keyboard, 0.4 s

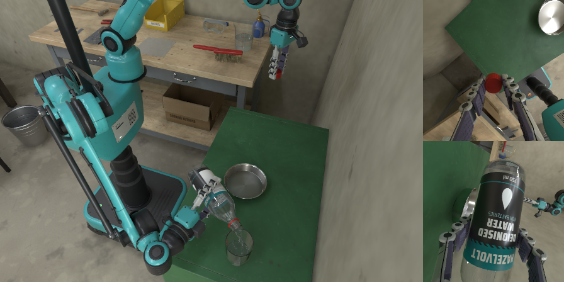R 11 725 469, 58 4 81, -5 -99 9, 73. L 232 556 858, 0 100 0, -71 0 -71, 33. Camera 847, 0 73 68, 100 0 0

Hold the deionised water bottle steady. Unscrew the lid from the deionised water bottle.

R> r2 i1 x10 L> x10
